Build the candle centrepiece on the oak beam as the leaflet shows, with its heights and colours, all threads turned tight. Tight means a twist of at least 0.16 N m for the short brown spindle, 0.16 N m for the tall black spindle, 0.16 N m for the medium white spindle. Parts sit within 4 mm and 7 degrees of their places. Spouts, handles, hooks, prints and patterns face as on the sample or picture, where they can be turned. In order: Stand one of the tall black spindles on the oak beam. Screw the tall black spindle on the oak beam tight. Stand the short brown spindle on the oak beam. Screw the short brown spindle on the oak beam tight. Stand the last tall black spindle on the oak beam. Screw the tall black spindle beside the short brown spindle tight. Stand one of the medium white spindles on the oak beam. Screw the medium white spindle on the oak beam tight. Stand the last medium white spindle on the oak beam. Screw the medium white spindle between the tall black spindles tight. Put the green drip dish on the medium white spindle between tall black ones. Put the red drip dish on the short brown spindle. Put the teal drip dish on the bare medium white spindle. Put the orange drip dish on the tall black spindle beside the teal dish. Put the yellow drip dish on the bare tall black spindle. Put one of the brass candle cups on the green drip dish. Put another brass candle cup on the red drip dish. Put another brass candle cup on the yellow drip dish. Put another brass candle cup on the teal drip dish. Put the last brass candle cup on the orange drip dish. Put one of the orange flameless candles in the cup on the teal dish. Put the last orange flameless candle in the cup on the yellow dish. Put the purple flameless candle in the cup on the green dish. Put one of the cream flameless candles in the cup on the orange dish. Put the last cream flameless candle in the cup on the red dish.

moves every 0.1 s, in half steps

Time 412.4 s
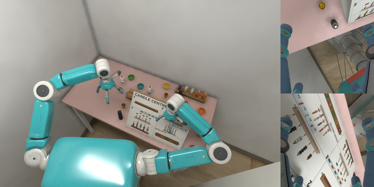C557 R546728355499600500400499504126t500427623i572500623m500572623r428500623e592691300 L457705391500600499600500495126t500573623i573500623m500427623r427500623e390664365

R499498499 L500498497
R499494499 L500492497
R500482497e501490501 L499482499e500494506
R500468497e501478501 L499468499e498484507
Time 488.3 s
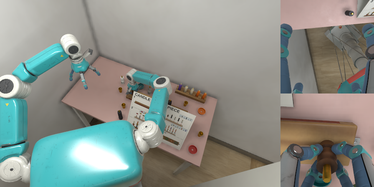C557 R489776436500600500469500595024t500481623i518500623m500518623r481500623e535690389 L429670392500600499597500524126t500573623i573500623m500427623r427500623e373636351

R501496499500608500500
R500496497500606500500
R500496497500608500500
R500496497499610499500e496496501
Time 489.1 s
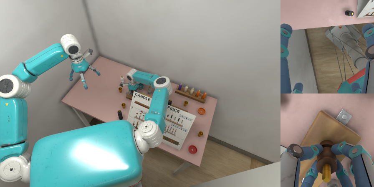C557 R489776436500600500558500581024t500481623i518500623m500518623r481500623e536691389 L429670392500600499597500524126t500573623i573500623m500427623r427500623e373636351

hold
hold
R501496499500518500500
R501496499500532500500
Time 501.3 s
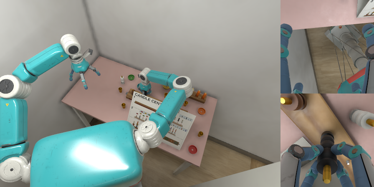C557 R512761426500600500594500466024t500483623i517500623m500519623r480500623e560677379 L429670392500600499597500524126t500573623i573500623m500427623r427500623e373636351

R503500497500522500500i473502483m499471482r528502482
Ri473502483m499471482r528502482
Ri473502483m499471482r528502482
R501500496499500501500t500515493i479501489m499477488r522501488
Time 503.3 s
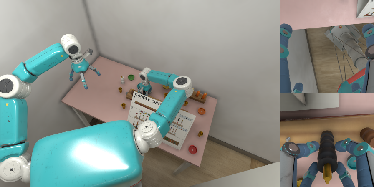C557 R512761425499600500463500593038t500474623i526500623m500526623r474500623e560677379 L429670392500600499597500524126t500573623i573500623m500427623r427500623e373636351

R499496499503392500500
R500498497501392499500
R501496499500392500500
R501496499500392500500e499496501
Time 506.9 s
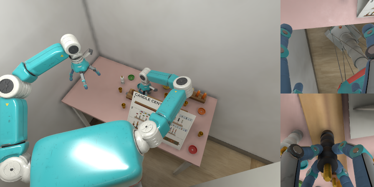C557 R512761425500600500400500492024t500482623i519500623m500519623r481500622e560677379 L429670392500600499597500524126t500573623i573500623m500427623r427500623e373636351

R499496499499610501500e500498500
R499496499500608500500t500517492i477500488m500477488r520500489
R499496499499608499500t500516493i479500489m500478489r519500490
R499496499499608501500
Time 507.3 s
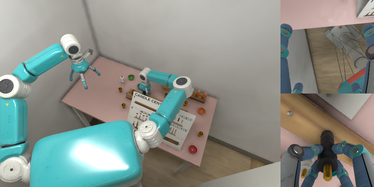C557 R512761425500600500426500567024t500482623i519500623m500519623r481500622e560677379 L429670392500600499597500524126t500573623i573500623m500427623r427500623e373636351

R499496499500608500500t500518491i476500487m501476487r522500488e500496500
R499496499500608500500t500519489i474500484m501473484r524500485
R499496499500608500500t500518490i476500486m501475486r522500487
R499496499500610500500t500516492i478500488m501477488r520500489
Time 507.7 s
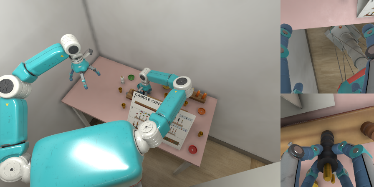C557 R512761425500600500497500600024t500482623i519500623m500519623r482500622e560677379 L429670392500600499597500524126t500573623i573500623m500427623r427500623e373636351

R499496499500610500500t500518491i475500486m501474486r523500487e500496500
R499496499499608501500t500517491i477500487m501476487r521500488
R499496499499608501500t500518490i475500486m501474485r523500487
R500496500500608500500t500520489i473500484m501472483r525500485
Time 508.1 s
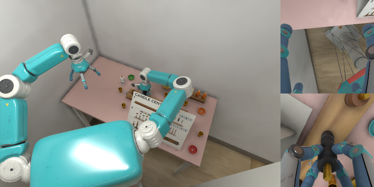C557 R512761425499600500570501571024t500482623i519500623m500519623r482500622e560677379 L429670392500600499597500524126t500573623i573500623m500427623r427500623e373636351

R499496499500608500500t500521488i472500482m501471481r527500483e499496501
R499496499500608500500t500518490i475500486m501474485r523500486
R500496500499608499500t500516492i478500489m501477488r520500489
R501496499499608499500t500518490i475500486m501474485r523500486
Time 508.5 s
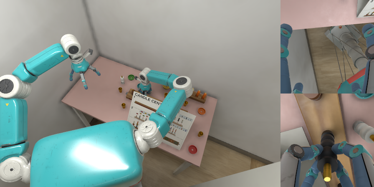C557 R512761425500600500600500499024t500482623i519500623m500519623r481500622e560677379 L429670392500600499597500524126t500573623i573500623m500427623r427500623e373636351

R500496497500600500500t500520489i473500484m501472483r525500484
R500498497500564500500t500518490i475500485m501474485r523500486
R501496499500524500500t500515493i479500489m501478489r519500490
Rm501478489
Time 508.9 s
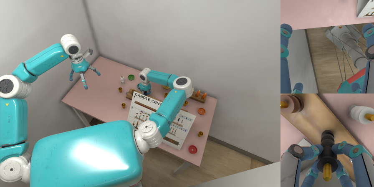C557 R512761425500600500592500461024t500482623i519500623m500519623r481500623e560678379 L429670392500600499597500524126t500573623i573500623m500427623r427500623e373636351

Rm501478489
Rm501478488
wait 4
Rt500508496i489500495m501488495r510500495
R501496499500496500500t500501500i499500500m500499500r501500500e500492500
R503496497500488500500t500498500i501500500m500501500r499500500
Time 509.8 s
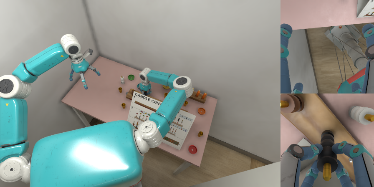C557 R512761425500600500593500464026t500480624i520500624m500520624r480500623e560677379 L429670392500600499597500524126t500573623i573500623m500427623r427500623e373636351

R503498497500474500500t500497500i503500500m500503500r498500500
R501498499500440500500t500497499i503500499m500504499r497500499
R500498497500410500500t500495500i506500500m500506500r494500500
R500498497501394501500t500496500i504500500m500504500r494500500
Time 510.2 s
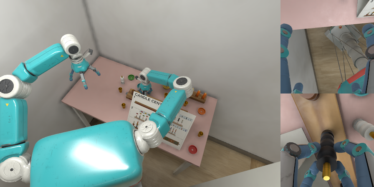C557 R512761425500600500600500503033t500477623i523500623m500523623r477500623e560677379 L429670392500600499597500524126t500573623i573500623m500427623r427500623e373636351

R500498497501392501500t500497500r497500501e499496501
R501496499501394501500
R500496500500392500500
R500498497501390499500
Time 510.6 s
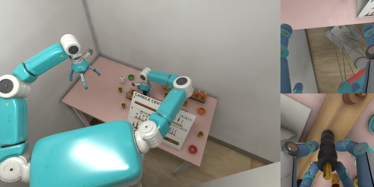C557 R512761425500600499559501581039t500474623i525500623m500526624r474500624e560677379 L429670392500600499597500524126t500573623i573500623m500427623r427500623e373636351

R499498499503390500500
R501496499501394501500e499496501
R501496499500394500500
R501496499500392500500
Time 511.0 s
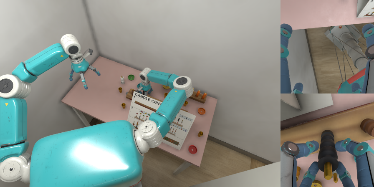C557 R512761425500600500482500598039t500474623i525500623m500526624r474500624e560677379 L429670392500600499597500524126t500573623i573500623m500427623r427500623e373636351

R500498497500390500500
R499498499501392501500t500501500
R499498499501392501500e499496501
R500496497501394501500
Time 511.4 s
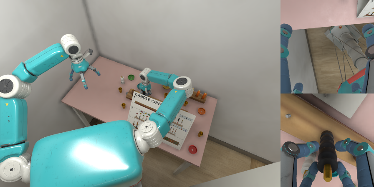C557 R512761425499600500417500555038t500475623i526500623m500526624r474500624e560677379 L429670392500600499597500524126t500573623i573500623m500427623r427500623e373636351

R501496499501392499500
R501498499501392499500
R501498499501392501500e499498501
R500496497501392501500
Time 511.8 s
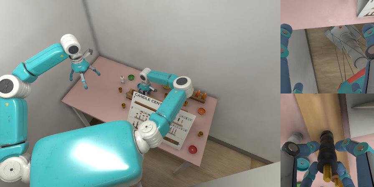C557 R512761425499600500401499489038t500475623i526500623m500526624r474500624e560677379 L429670392500600499597500524126t500573623i573500623m500427623r427500623e373636351

R500496500501390501500
R500498497500392500500
R501498499501392499500
R501498499503392500500e499496501
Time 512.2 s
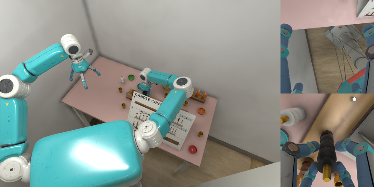C557 R512761425500600500449500414038t500475623i526500623m500526624r474500624e560678379 L429670392500600499597500524126t500573623i573500623m500427623r427500623e373636351

R499496499501392501500
R500496497500392500500
R500498497500394500500
R501498499501392501500e499498501
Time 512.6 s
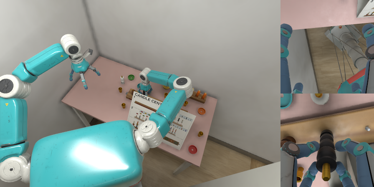C557 R512761425500600499526500403038t500475623i526500623m500526624r474500624e560678379 L429670392500600499597500524126t500573623i573500623m500427623r427500623e373636351

R500496500501400501500
R501496499503436500500
hold
R501498499500496500500
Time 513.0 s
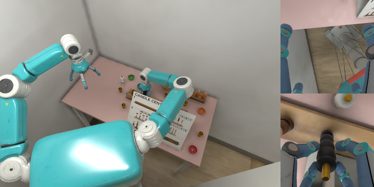C557 R512761425500600500561501420038t500475623i526500623m500526624r474500624e560677379 L429670392500600499597500524126t500573623i573500623m500427623r427500623e373636351

hold
R499496499
hold
hold
R500498497500502500500t500506500i495500500m500494500r506500500
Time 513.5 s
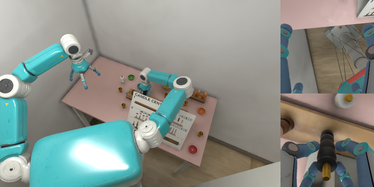C557 R512761425500600500561500420037t500475623i525500623m500525624r474500624e560677379 L429670392500600499597500524126t500573623i573500623m500427623r427500623e373636351

R500498497500504500500
R501498499500514500500t500506500i495500500m500494500r506500500
R501496499500528500500t500502500i494500500m500494500r506500500
R501496499500560500500i495500500m500494500r506500500
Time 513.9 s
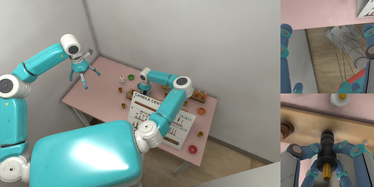C557 R512761425499600500546500411027t500479624i520500624m500520624r480500624e560677379 L429670392500600499597500524126t500573623i573500623m500427623r427500623e373636351

R501498499500590500500t500503499i498500499m500497499r503500499
R501498499499604499500t500511495i488500494m500487493r514500493e500498500
R501498499499608499500t500518491i478500487m500476486r524500486
R501498499500608500500t500520490i476500486m500474485r526500484
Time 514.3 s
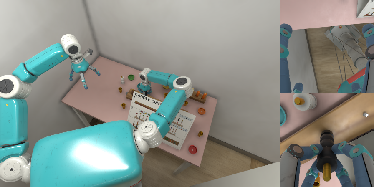C557 R512761425500600500481500402025t500481623i519500623m500519623r481500624e560678379 L429670392500600499597500524126t500573623i573500623m500427623r427500623e373637351

R501496499500608500500m500475485e500496500
R501496499500608500500
R501496499499610499500t500520488i474500484m500472482r528500482
R501496499499610499500r529500482
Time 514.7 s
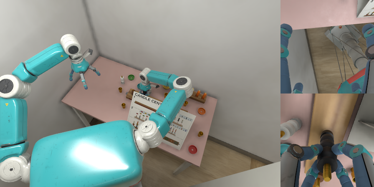C557 R512761425500600500411500454024t500482623i518500623m500518623r481500623e560677379 L429670392500600499597500524126t500573623i573500623m500427623r427500623e373636351

R501496499500608500500m500471482e499496501
R503496497500608500500i473500484
R503496497499606501500
R501496499499608501500
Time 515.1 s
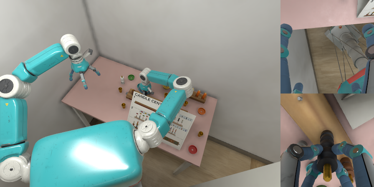C557 R512761425499600500405499532024t500482623i518500623m500518623r481500623e560677379 L429670392500600499597500524126t500573623i573500623m500427623r427500623e373636351

R501496499499610499500
R503496497499608499500e499496501
R503496497500608500500
R503496497500608500500
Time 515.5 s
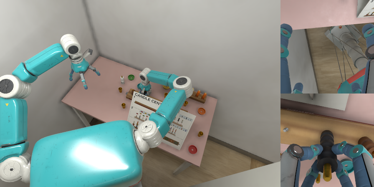C557 R512761425500600500449500586024t500482623i518500623m500518623r482500623e560677379 L429670392500600499597500524126t500573623i573500623m500427623r427500623e373636351

R503496497497608500500
R503496497497608500500e500496500
R503496497500610500500
R501496496500610500500
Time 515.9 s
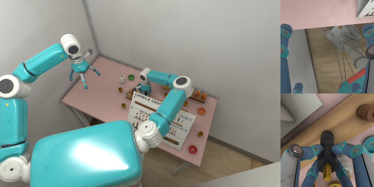C557 R512761425500600500537500593024t500481623i519500623m500518623r482500623e560677379 L429670392500600499597500524126t500573623i573500623m500427623r427500623e373636351

R501496496500608500500
R501496499497608500500e500498500
R501496499497608500500
R500496497500608500500
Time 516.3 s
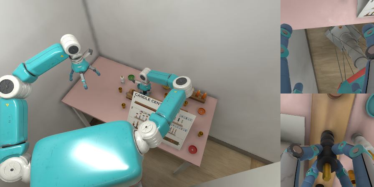C557 R512761425500600500593500538024t500481623i518500623m500518623r482500623e560677379 L429670392500600499597500524126t500573623i573500623m500427623r427500623e373637351

R501496496500608500500
R500496497500608500500e500498500
R500496497499600499500
R500496497500564500500
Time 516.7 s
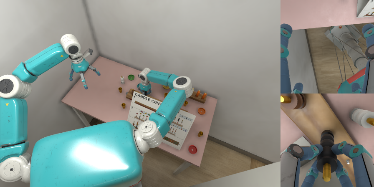C557 R512762425500600500594500465024t500481623i518500623m500518623r482500623e560677379 L429670392500600499597500524126t500573623i573500623m500427623r427500623e373636351

R501496499500524500500
hold
hold
Rt500511495i486500493m500484492r516500492
R500496497501496501500t500499500i499500500m500499500r501500500
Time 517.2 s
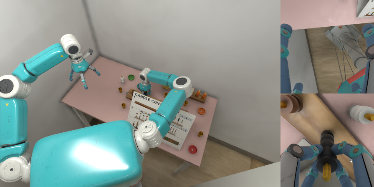C557 R512762425500600500592500461024t500481623i519500623m500518623r481500623e560678379 L429670392500600499597500524126t500573623i573500623m500427623r427500623e373636351

R500496497501486501500t500499500i501500500m500501500r499500500
R500496497500472500500t500498500i502500500m500503500r498500500
R500498497500442500500t500497499i503500499m500503499r497500499e499498501
R500498497500412500500t500495499i505500499m500506499r494500499
